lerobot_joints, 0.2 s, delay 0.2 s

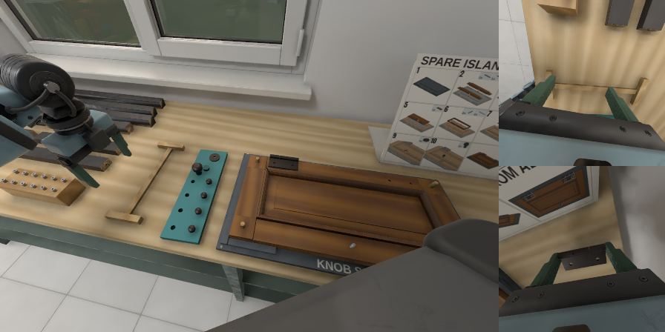R joints 119 105 -92 63 92 -88 -5, 222 -810 50, 0 0 -100, -60 -80 0, 84. L joints 113 33 -73 82 -98 102 101, 594 211 94, 1 0 -100, 82 -58 0, 95. Torso joints 360. Base. Head -17 49. Camera 205 -24 438, 63 -19 -75, -30 -96 0
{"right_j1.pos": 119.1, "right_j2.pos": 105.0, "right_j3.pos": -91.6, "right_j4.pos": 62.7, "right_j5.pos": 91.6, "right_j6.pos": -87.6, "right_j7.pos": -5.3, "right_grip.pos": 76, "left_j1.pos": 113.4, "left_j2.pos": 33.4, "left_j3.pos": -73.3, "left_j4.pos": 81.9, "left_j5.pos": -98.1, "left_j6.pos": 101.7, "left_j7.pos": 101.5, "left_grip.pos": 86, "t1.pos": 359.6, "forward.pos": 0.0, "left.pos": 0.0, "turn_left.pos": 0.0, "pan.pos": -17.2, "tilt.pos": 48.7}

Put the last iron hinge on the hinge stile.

{"right_j1.pos": 121.8, "right_j2.pos": 107.6, "right_j3.pos": -86.6, "right_j4.pos": 84.5, "right_j5.pos": 89.3, "right_j6.pos": -95.2, "right_j7.pos": 10.0, "right_grip.pos": 67, "left_j1.pos": 113.4, "left_j2.pos": 33.4, "left_j3.pos": -73.3, "left_j4.pos": 81.9, "left_j5.pos": -98.1, "left_j6.pos": 101.6, "left_j7.pos": 101.4, "left_grip.pos": 86, "t1.pos": 359.7, "forward.pos": 0.0, "left.pos": 0.1, "turn_left.pos": 0.0, "pan.pos": -17.2, "tilt.pos": 48.7}
